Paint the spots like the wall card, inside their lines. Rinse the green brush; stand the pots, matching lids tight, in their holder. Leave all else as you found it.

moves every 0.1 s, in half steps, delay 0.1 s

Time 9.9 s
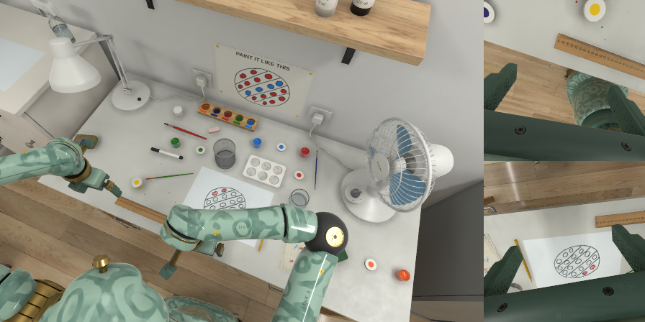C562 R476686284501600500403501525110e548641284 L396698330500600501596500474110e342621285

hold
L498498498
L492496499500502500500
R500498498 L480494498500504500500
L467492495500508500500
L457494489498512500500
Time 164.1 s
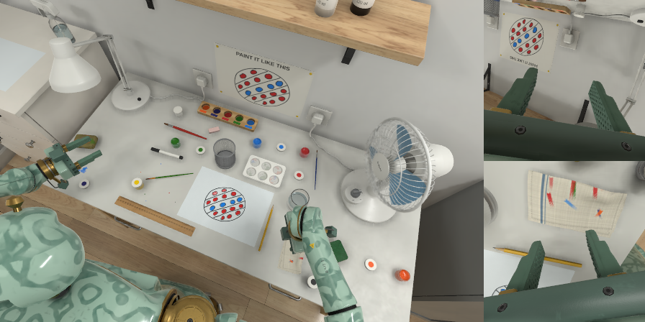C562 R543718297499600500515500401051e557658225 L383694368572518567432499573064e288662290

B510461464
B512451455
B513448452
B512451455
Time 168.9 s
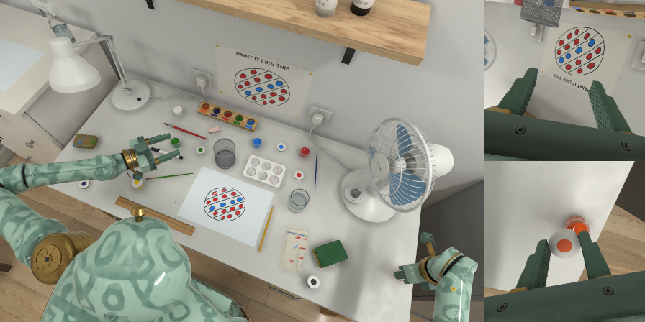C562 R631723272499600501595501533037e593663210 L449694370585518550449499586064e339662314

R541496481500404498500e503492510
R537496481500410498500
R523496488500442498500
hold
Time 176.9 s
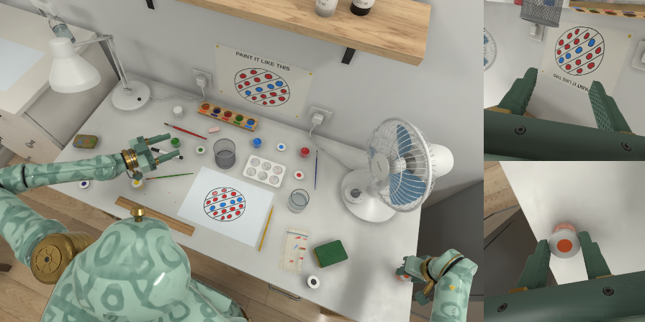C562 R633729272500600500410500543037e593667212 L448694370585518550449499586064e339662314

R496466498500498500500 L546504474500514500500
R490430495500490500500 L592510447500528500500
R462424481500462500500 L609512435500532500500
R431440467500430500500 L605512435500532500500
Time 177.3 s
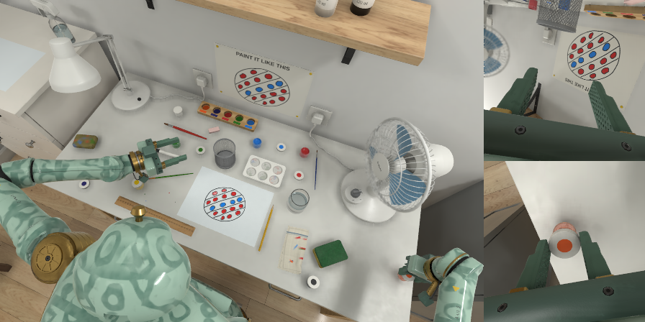C562 R632720272500600500407500537037e593663207 L461695363591518539461499592064e348659326

R410458459500410500500 L605510435500534500500
R400472458498402502500 L605512433500534500500
R397478470498398502500 L605512435500534500500
R397476486498396502500 L605512435500534500500
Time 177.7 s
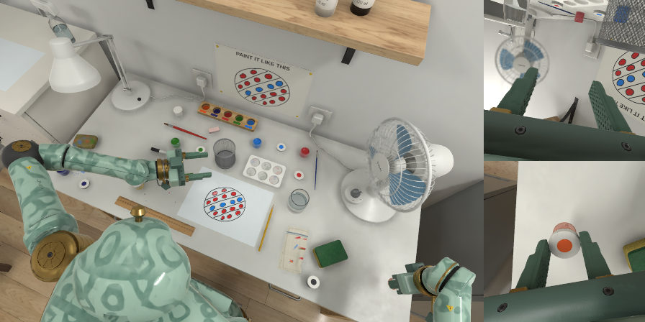C562 R613712263501600500404501472037e588656193 L484698348597518515485499599064e366661342

R398474500498396502500e493496483 L605512435500532500500
R397474512498396502500 L605512435500532500500
R397472522498396502500 L605512433500534500500
R398470530498398502500 L603512434500534500500
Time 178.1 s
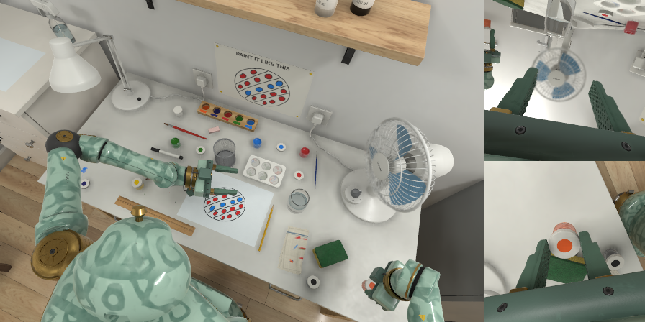C562 R593707264501600500443501418037e587655191 L505700336598517494506500600064e383665349

R399470538500396500500 L603512434500534500500
R399470542500396502500 L594512440500530500500
R399468548500396502500e528520594 L557508463500518500500
R404468552500398502500
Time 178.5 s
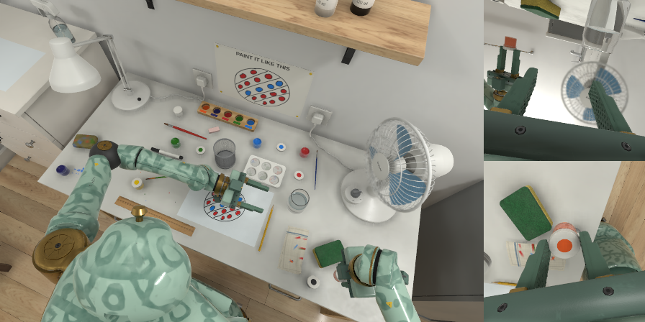C562 R569699272500600500525500403037e593660207 L528703321593517469532500595064e406685348

R406468556500396500500
R410470559500396500500 L498500502500500500500
R419470567500398502500 L500500502
R427470572500398502500
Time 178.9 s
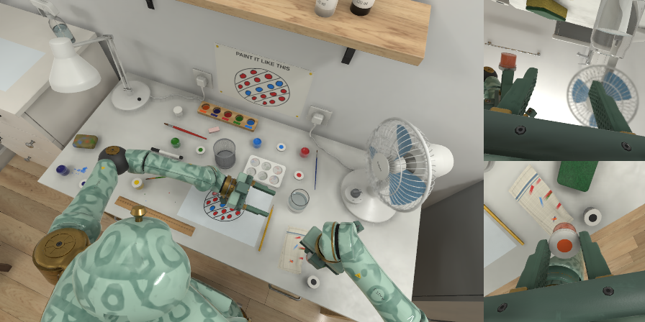C562 R552693282501600500580499440037e594660227 L529703321593517468533500594064e406686348

R436472579500398500500
R447474586500398500500
R458476598502398502500
R466482605502402502500
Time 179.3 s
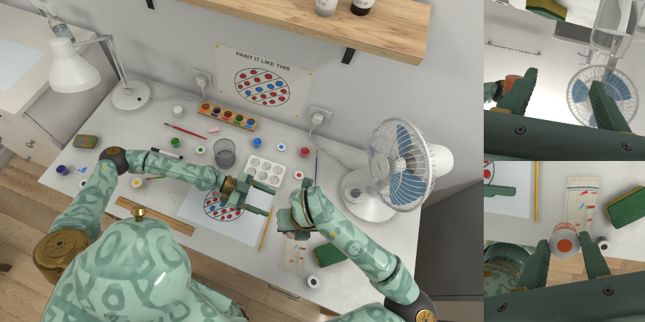C562 R537687302501600499598500522037e587652257 L529703321593517468533500594064e406686348

R467504595502418500500
R466532575502438500500
R468554547502464502500
R470560524
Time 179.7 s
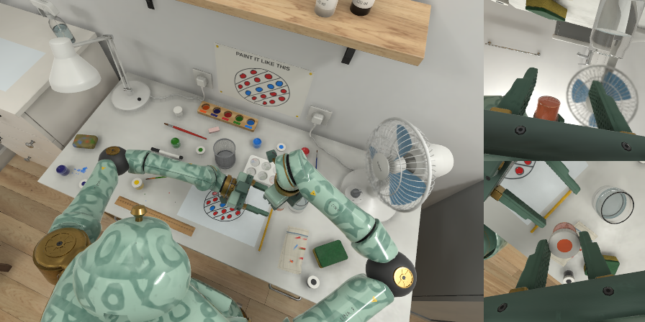C562 R531689318501600499574500567037e581649268 L529703321593517468533500594064e406686348

R481540510502498500500
hold
hold
R502500498
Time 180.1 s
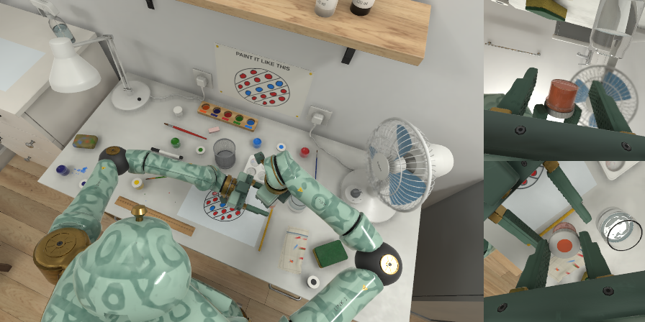C562 R526697322500600500570500572037e579654272 L529703321593517468533500594064e406686348

hold
hold
hold
L502500498
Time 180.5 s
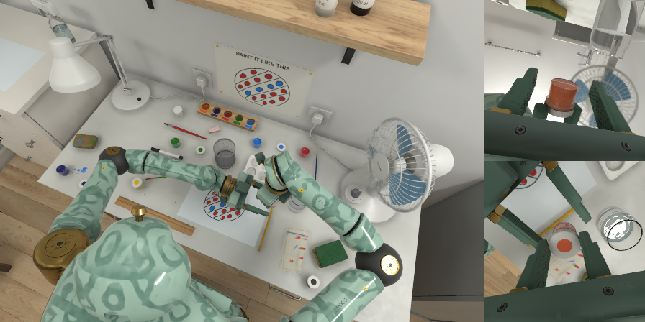C562 R527697322500600500570500572037e579654271 L529703321593517468533500594064e406686348

hold
hold
hold
hold
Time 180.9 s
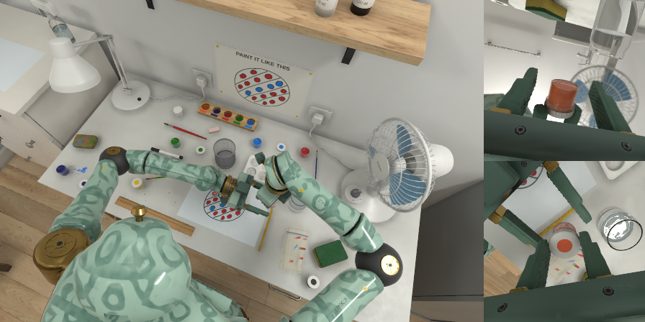C562 R527697322500600500570500572037e579654271 L529704321593517468533500594064e406686348

hold
hold
hold
hold
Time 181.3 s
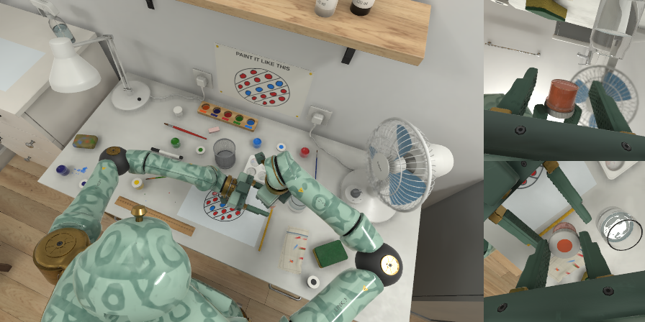C562 R527697322500600500570500572037e579654271 L529704321593517468533500594064e406686348

hold
hold
hold
hold
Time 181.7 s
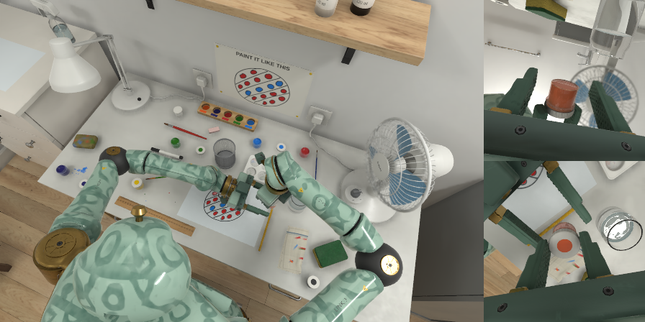C562 R527697322500600500570500572037e579654271 L529704321593517468533500594064e406686348

hold
hold
hold
hold
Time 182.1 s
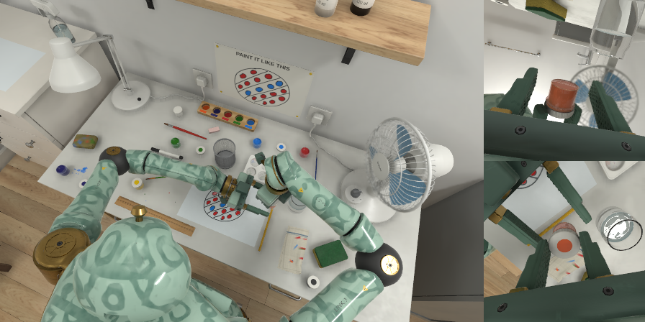C562 R527697322500600500570500572037e579654271 L529704321593517468533500594064e406686348

hold
hold
hold
hold
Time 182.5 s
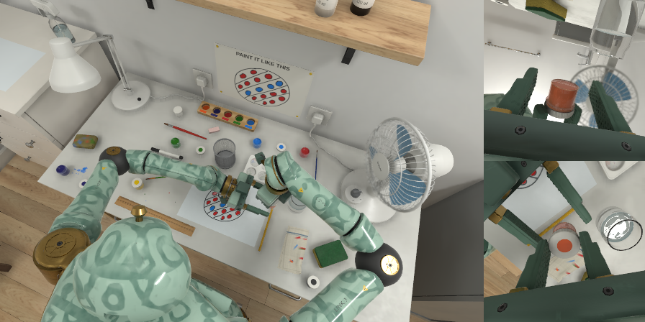C562 R527697322500600500570500572037e579654271 L529704321593517468533500594064e406686348

hold
hold
hold
hold
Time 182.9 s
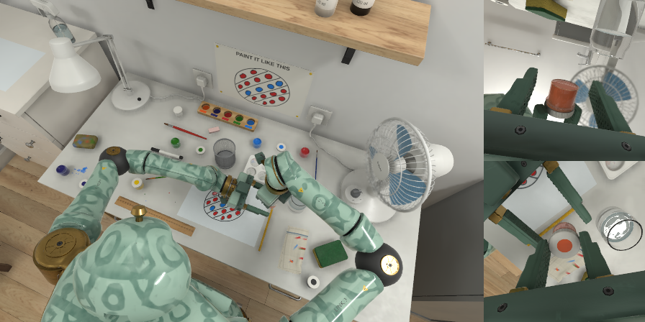C562 R527697322500600500570500572037e579654271 L529704321593517468533500594064e406686348

hold
hold
hold
hold
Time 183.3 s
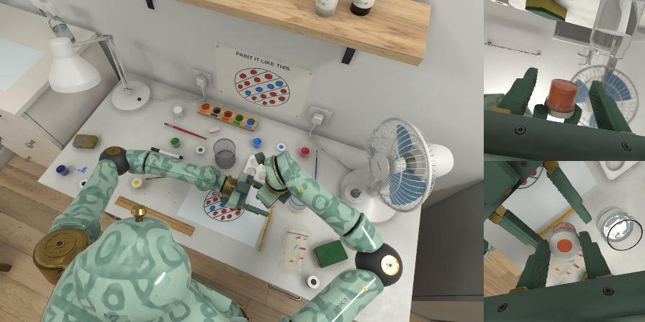C562 R527697322500600500570500572037e579654271 L529704321593517468533500594064e406686348

hold
hold
L508494497500500500482
L516488495500500500460
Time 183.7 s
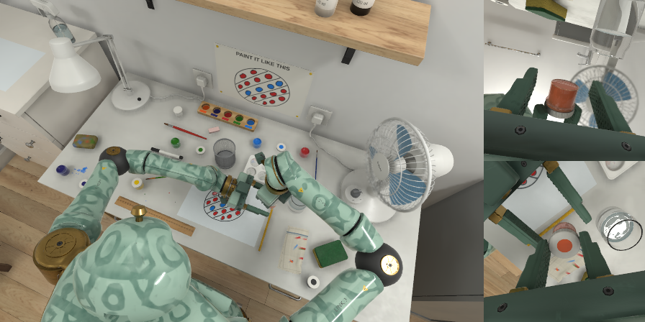C562 R527697322500600500570500572037e579654271 L530704321593517468533500594062e407686348

L512490495500500500460
L506492496500500498490
L504494496500500498490
R496502500502506502500 L504496496500500500490
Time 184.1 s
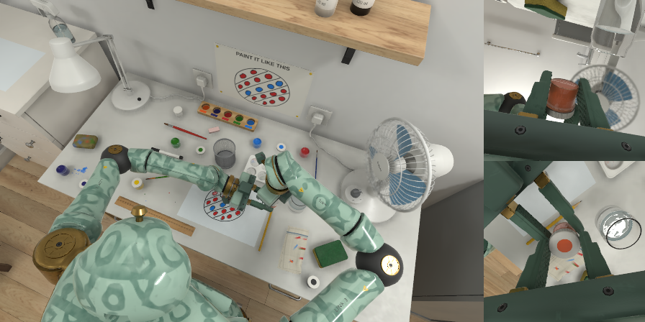C562 R527697321501600500570500571037e579653271 L531703320593517468533500594031e408685348

R496502500502538502500
R496502500500574502500
R496502502500590502500
R496502502502594502500e498530504
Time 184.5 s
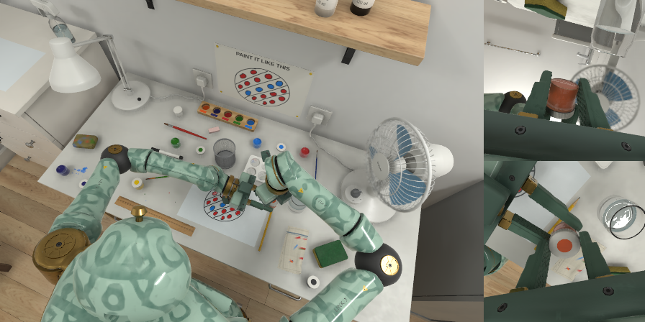C562 R527697321501600500587499549037e579655272 L531703320593518468533500594031e408684348

R498502500502594502500
R498502500502594502500
R498502500500594502500
R496502500500594502500
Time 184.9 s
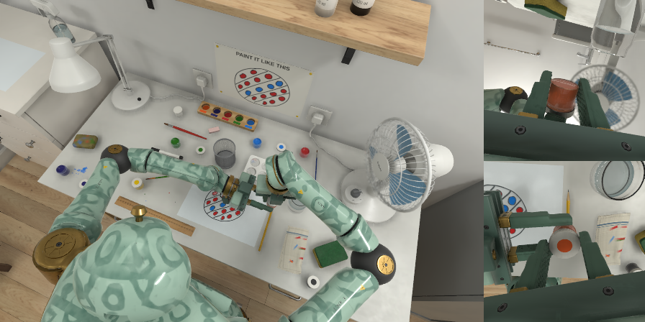C562 R527697322501600500597499474037e578661273 L531703320593518468533500594031e408684349

R496502500502594502500e500506500
R496502498502588502500
R496500498500556502500
hold
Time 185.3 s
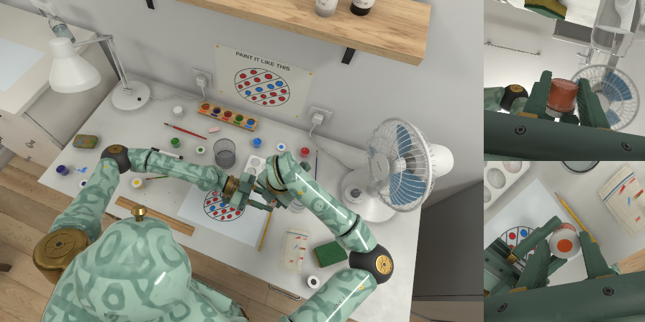C562 R528697321501600500565499424037e578661273 L531703320593518468533500594031e408684349

R496502500500504502500
hold
R496500500
hold
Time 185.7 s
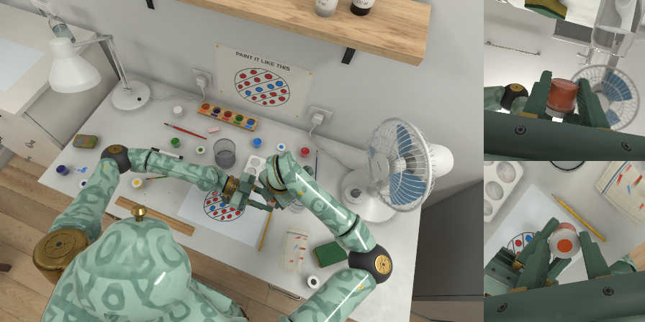C562 R528697321501600499558499419037e578662273 L531703320593518468533500594031e408684349

hold
hold
hold
hold
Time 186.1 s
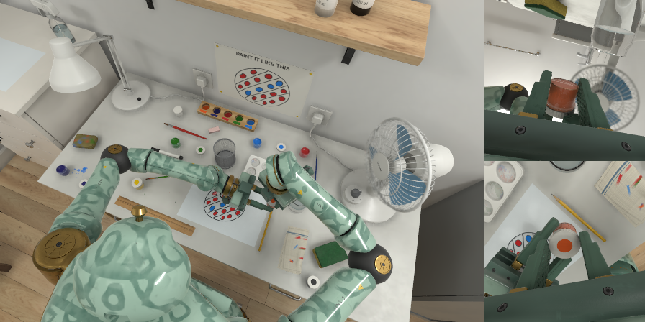C562 R528697322501600499558499419037e578662273 L531703320593518468533500594031e408684349

hold
hold
hold
R496502500502542502500e502498498
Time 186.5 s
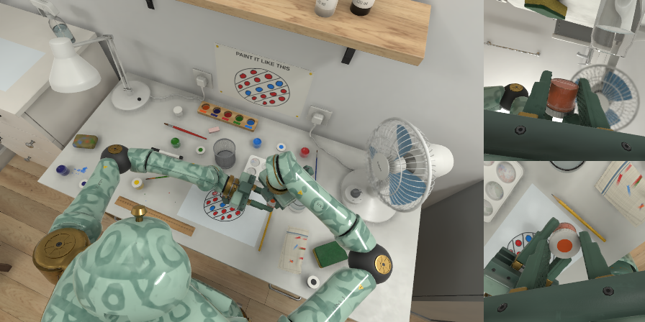C562 R528697322501600499558499419037e578662273 L531703320593518468533500594031e408684349

R496502500502584502500e502498498
R496500498502598502500
R496500498502600502500e500508500
R496502500500604502500e502500498
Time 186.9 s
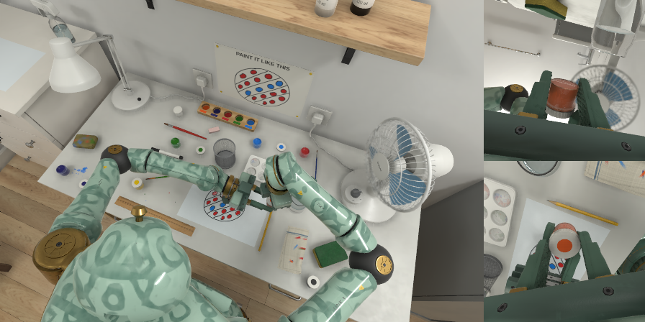C562 R527697321501600500506500400037e578662273 L531703320593518467534500594032e408685348

R498502500500604502500
R500502500502604500500e500506498
R502502500502604500500
R500500502502606500500
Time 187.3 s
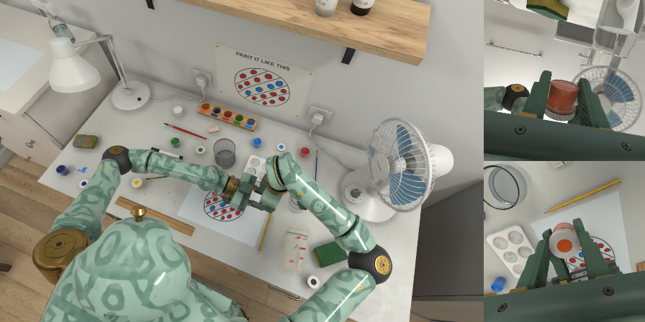C562 R527697321500600500437500422037e578663272 L532702320592518466534500594032e409685348

R500504502500600500500
R500502502502564500500
R502502500502526500500
hold
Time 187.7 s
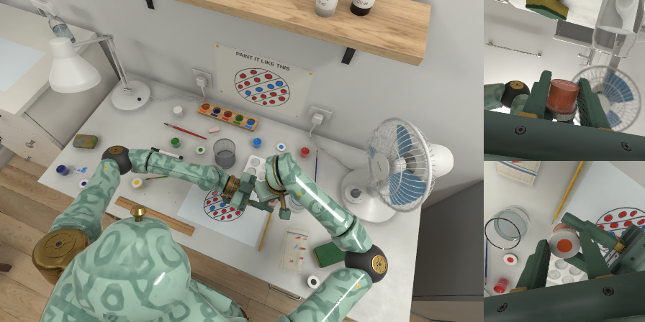C562 R527697321500600500406500465037e577665273 L532703320593518467534501594032e409685348

hold
R500502502
hold
hold
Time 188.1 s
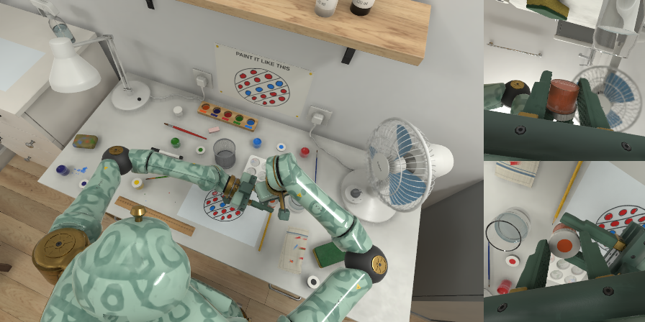C562 R527697321500600500406499466037e577666273 L532703320592518466534501594031e409685348

hold
hold
hold
L500496502502498498533
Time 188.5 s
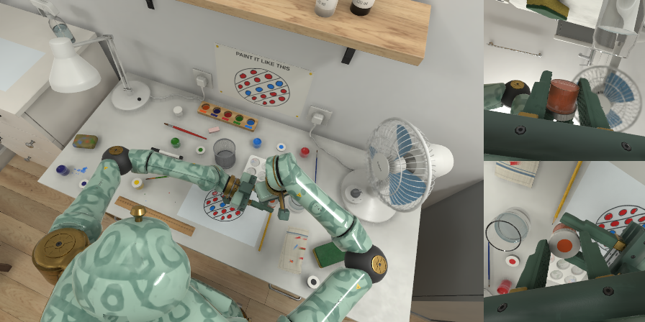C562 R527697321500600500406500466037e577666273 L532703320592518466534501594031e409685348

hold
hold
L500498500500498500500
R502496498
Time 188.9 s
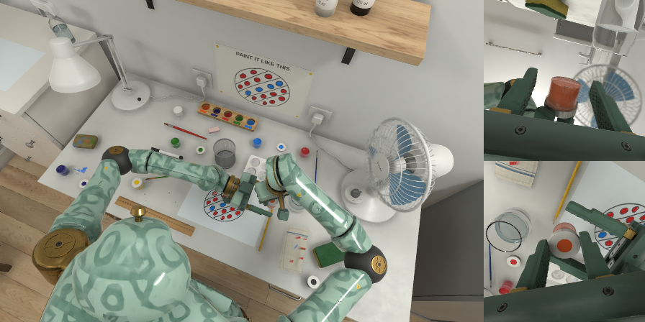C562 R527698321500600500405500468037e577666273 L532702320593517467533500594064e409685348

R523486490
R547476482
R519480490
R469494509
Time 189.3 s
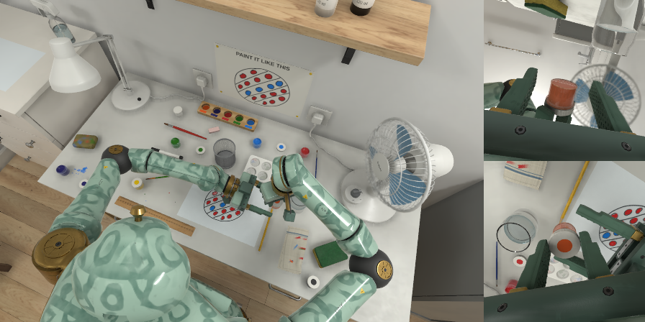C562 R532695320500600500405500468037e580664269 L532702320593517467533500594064e409684348

R457502515
R479500508
hold
hold
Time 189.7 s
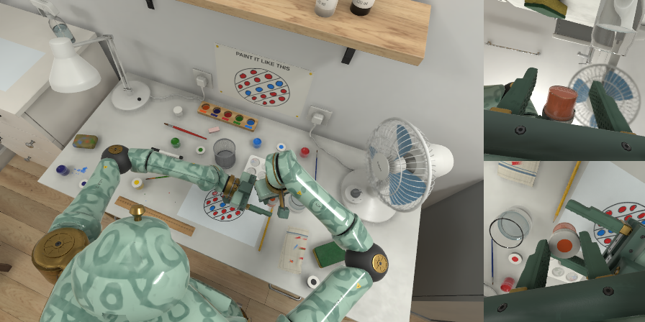C562 R527695321500600500405500468037e577664274 L532702320593517467533500594064e409684348

hold
B500500501
R500500498 B502501508
B504503519
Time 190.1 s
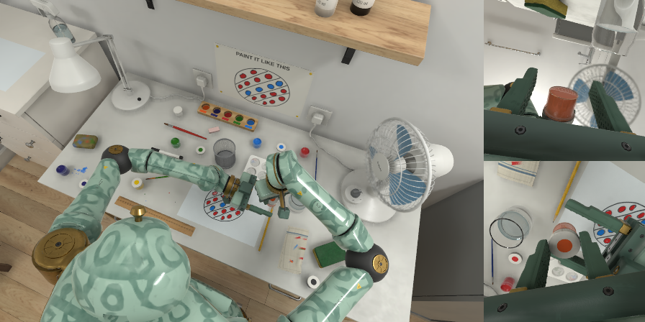C562 R527695321500600500405500468037e577664274 L532702320593517467533500594064e409684348

B507505531
B509507542
B512508552
B513510560
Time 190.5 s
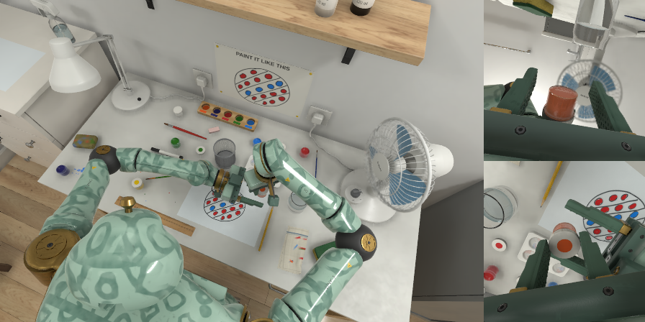C562 R515695333500600500409500458037e568664294 L520702332596518478523500597064e392684347

B515511567
B516512572
B517513576
B517513578
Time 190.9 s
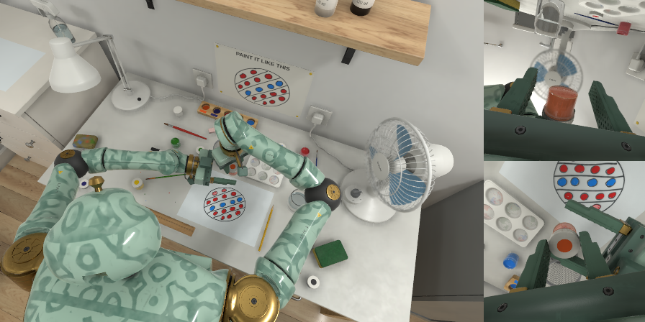C562 R493695350500600500418500443037e554664318 L497702350598517495505500600064e372684343

B516513578
B516512575
B515512571
B514511565
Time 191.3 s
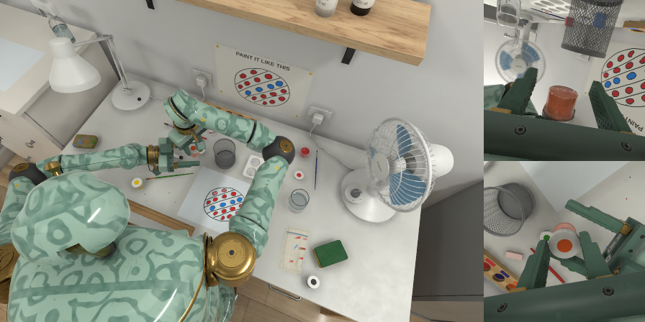C562 R455695366500600500435500424037e519664355 L460702368596517520479500598064e337684326

B513509557
B511508548
B508506538
B506504527
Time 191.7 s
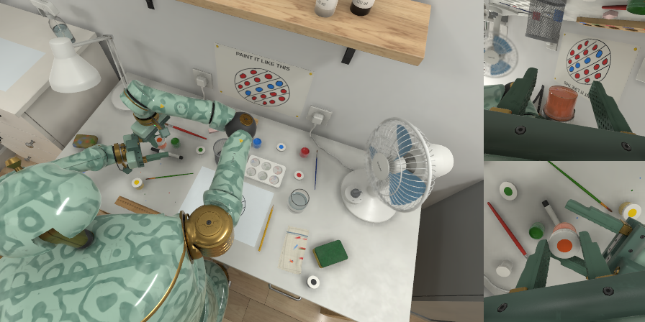C562 R430695372500600500449500414037e497664369 L434702374592517536464500593064e322684314

B503502515
hold
hold
hold
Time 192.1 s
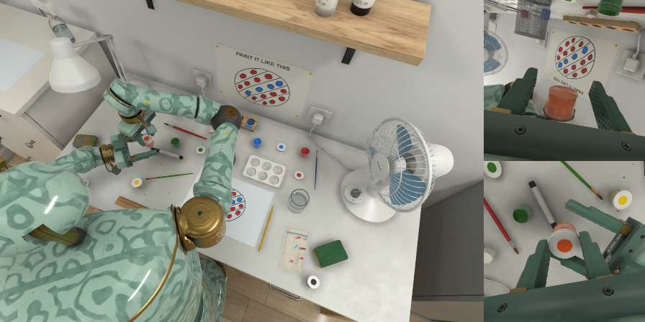C562 R424695372500600500452500412037e493664372 L428702375590517539460500592064e319684312

hold
hold
hold
hold
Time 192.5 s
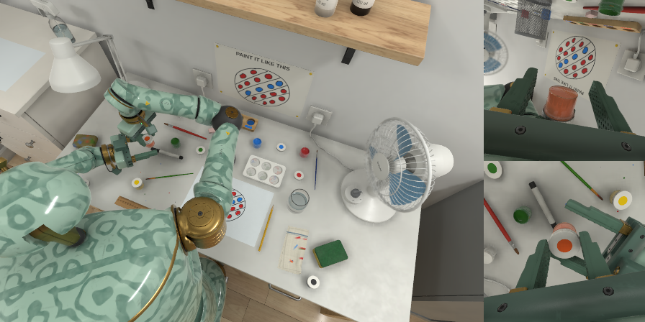C562 R424695372500600500452500412037e493664371 L428702375590517539460500592064e319684312

hold
hold
hold
hold
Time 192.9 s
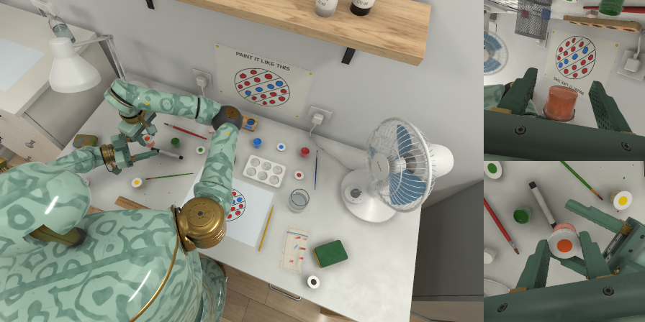C562 R424695372500600500452500412037e493664371 L428702375590517539460500592064e319684312

hold
hold
R511484515500466500500
R523468532500432502500
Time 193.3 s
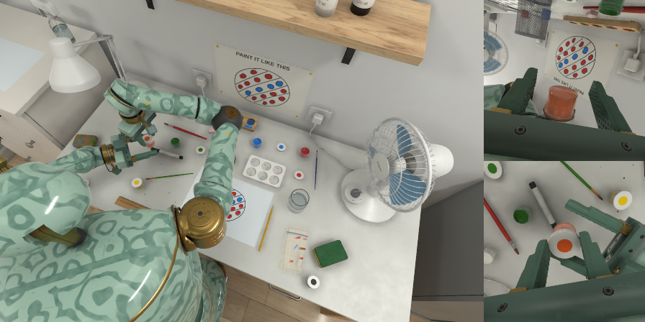C562 R424695372500600500452500412037e493664371 L428702375590517539460500592064e319684312

R527462540500420502500
R527468542502420502500
R527472542502420502500
R530476544502418502500
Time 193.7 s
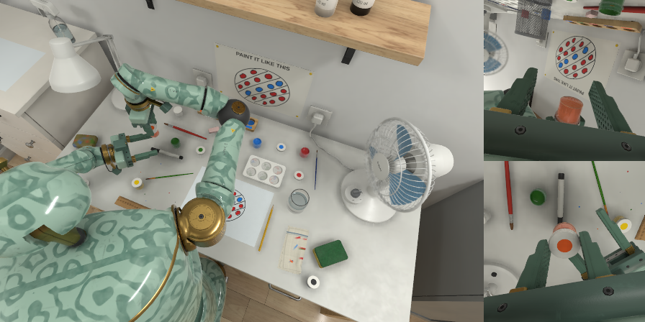C562 R430688382499600499513500401037e500653370 L428702375590517539460500592064e319684312

R530480546502418502500
R530484546500418502500
R530486546500420500500
R532488546502420500500
